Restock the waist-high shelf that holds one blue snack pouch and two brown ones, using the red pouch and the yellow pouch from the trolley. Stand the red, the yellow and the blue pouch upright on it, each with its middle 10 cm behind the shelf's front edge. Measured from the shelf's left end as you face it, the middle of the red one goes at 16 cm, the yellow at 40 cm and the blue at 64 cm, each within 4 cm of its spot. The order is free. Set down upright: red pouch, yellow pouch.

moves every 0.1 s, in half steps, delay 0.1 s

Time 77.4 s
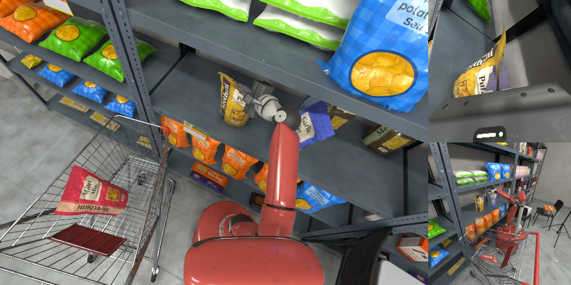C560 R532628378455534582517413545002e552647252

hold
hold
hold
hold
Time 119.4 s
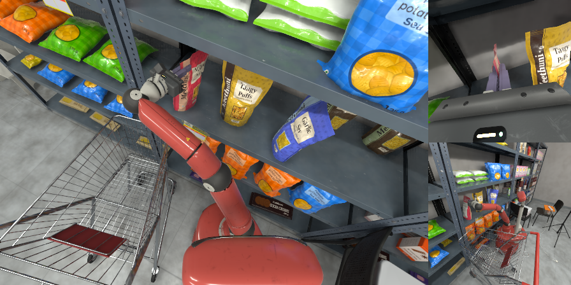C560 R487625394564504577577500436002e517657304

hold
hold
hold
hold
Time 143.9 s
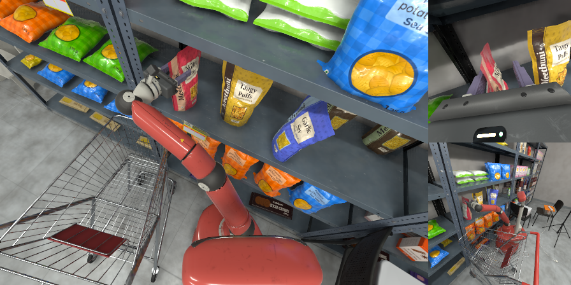C560 R482625393564503577577500436056e512660305

R503500500500500500506
hold
R501498499501500501506
R500498500
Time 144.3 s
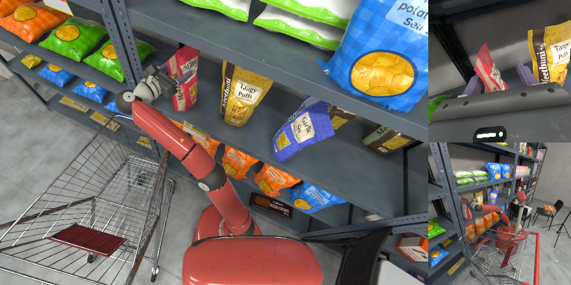C560 R482625393563503577577500436068e512660305

R500498500500500500506
R503498500
R503498500500500500506
hold
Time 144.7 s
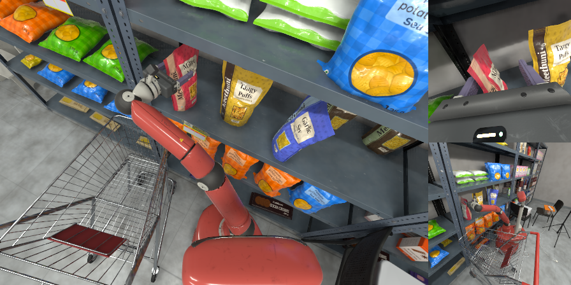C560 R482625393563503577577500436080e511661305

R500498500500500500506
hold
R503498500500500500506
R503498500
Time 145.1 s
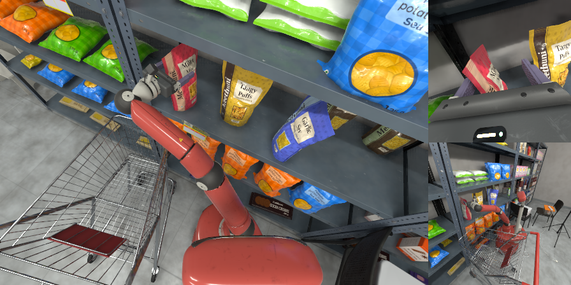C560 R482625394563503577577500436092e510661306

hold
R500500500
hold
hold
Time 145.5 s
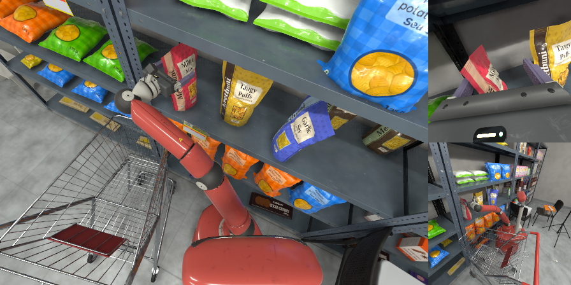C560 R481625394563503577577500436098e510662306

hold
hold
hold
hold
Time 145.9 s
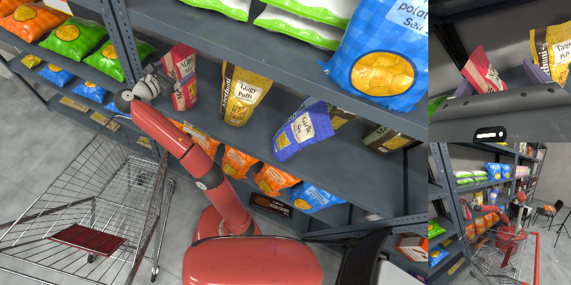C560 R481625394563503577577500436098e510662306

hold
hold
hold
hold
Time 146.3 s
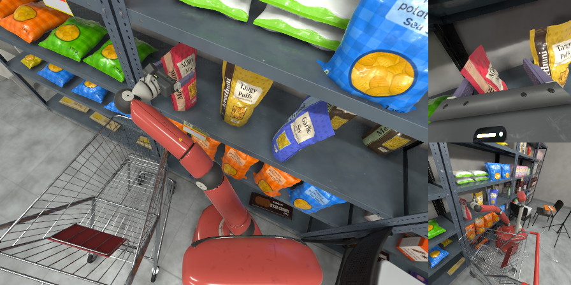C560 R481625394563503577577500436098e510662306

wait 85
R503498500500500500503
R500498500500500500506
R499498501
R500498500501500501503
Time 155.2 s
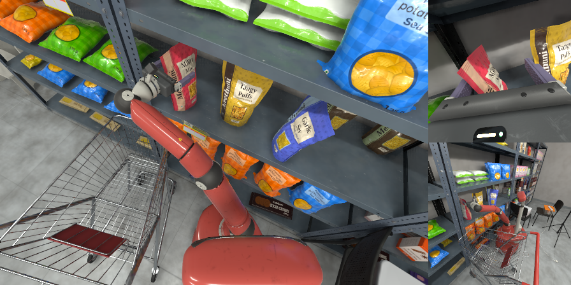C560 R481625394563503577577500436104e510662307

R501498501
R501498501500500500503
R499498501
R499498501
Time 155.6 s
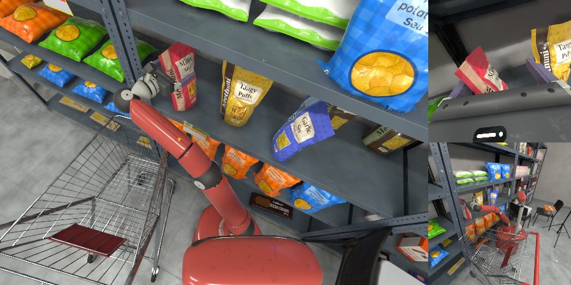C560 R480625395563503577577500436110e508663307

hold
hold
hold
hold
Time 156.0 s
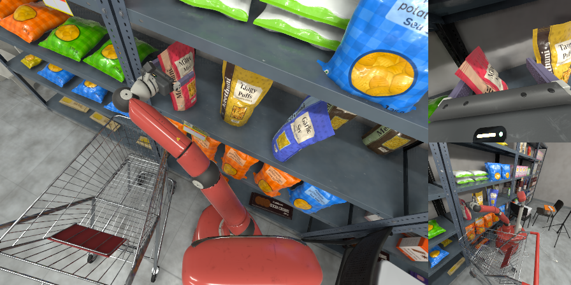C560 R480625395564503577577500436110e507664308

hold
hold
hold
hold
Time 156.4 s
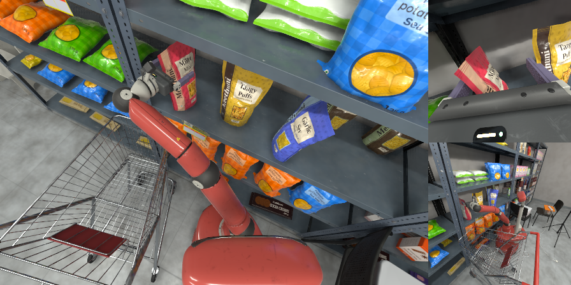C560 R480625395564503577577500436110e507664308

hold
hold
hold
hold
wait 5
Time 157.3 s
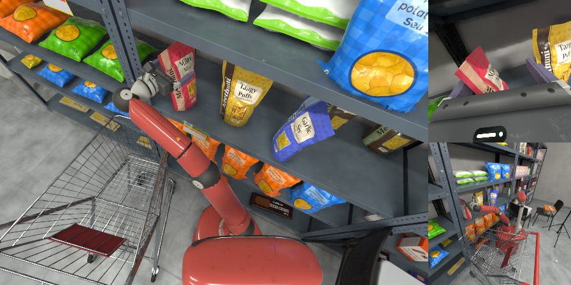C560 R480625395564503577577500436110e507664308

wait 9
R503500500
R501500501500500500491
R501500504
R500498506500500500481
R501500507
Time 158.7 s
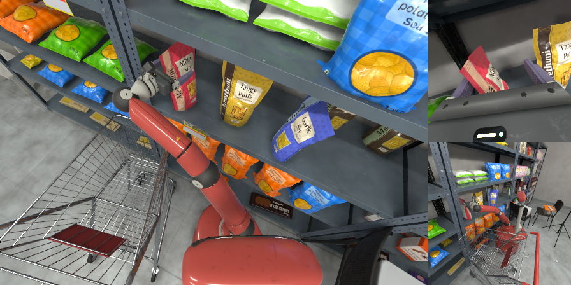C560 R480625396563503577577500436101e507665308

R500500508500500500476
R501500507
R500500506501500501475
R501500507
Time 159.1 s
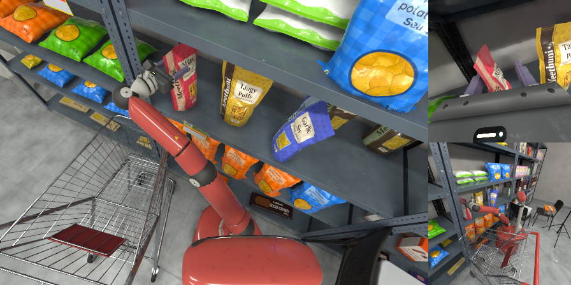C560 R479625398564503577577500436063e504667310

R501500507500500500476
R501500504
R501498501
R501498501
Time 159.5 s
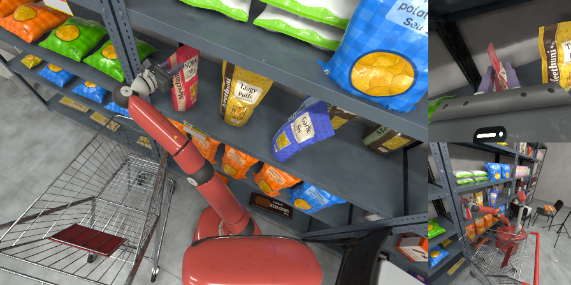C560 R478626399564503577577500436025e502670312

hold
hold
R504498496499500501475
hold
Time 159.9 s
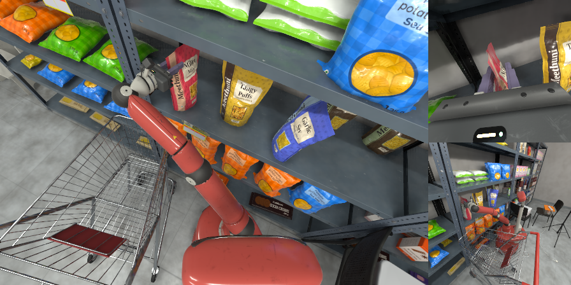C560 R478626400564503577577500436025e501671313

hold
R504500499
hold
R509498495503498503500
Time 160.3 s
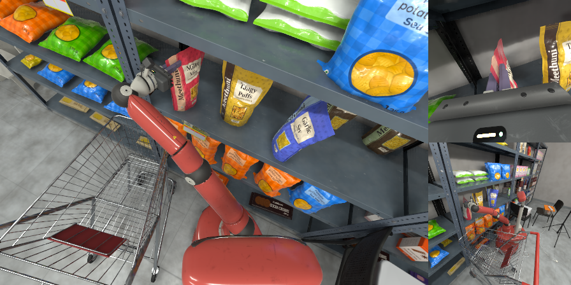C560 R478626400564504577577500436002e501672313

R515498489507498507500
R525496480511498512500
R528500477512498516500
R529500476513498518500
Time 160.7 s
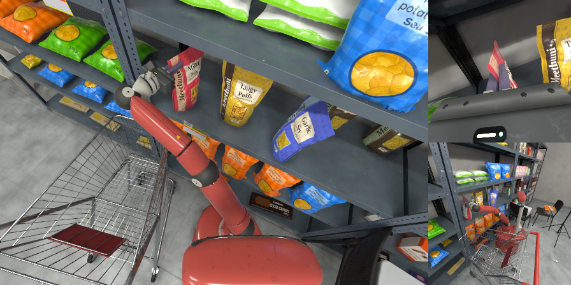C560 R481626398563503578578506437002e508664309

R528502474512498519500
R527508476512498519500
R525512480513498518500
R522516483512498516500
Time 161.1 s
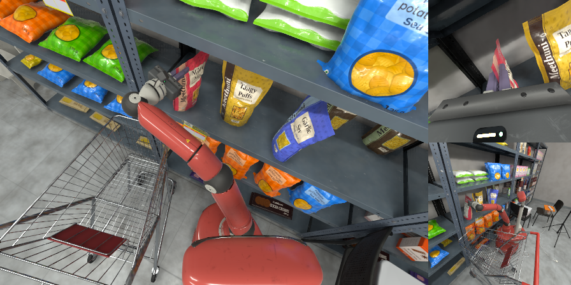C560 R486627393561503579577522440002e519656301

R518520484509498516500
R513516488508498515500
R512512492507498510500
hold
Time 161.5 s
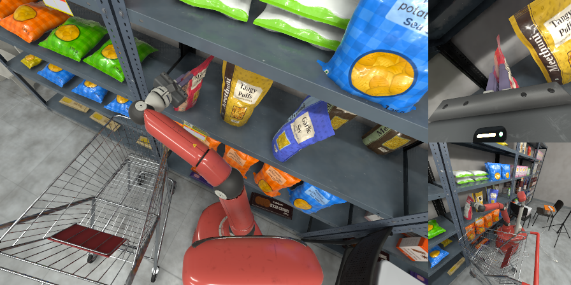C560 R489630390559503580575535444002e525652297

R504502499
hold
hold
hold
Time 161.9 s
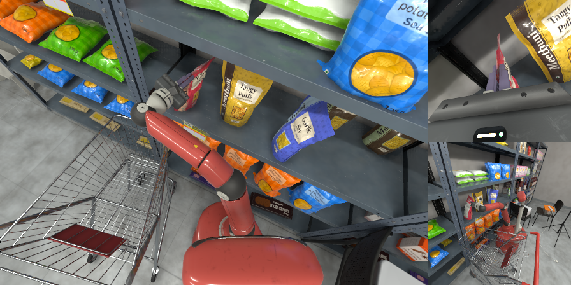C560 R490631389559504581574538444002e526651296

hold
hold
hold
hold
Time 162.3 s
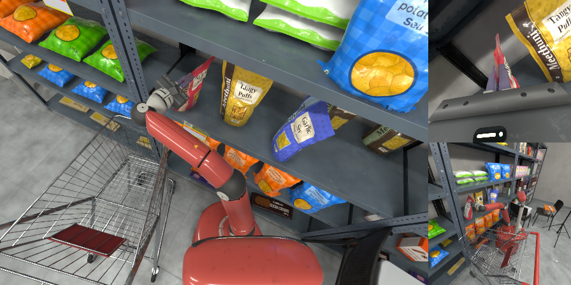C560 R490631389559503581574538444002e526651296

hold
hold
hold
hold
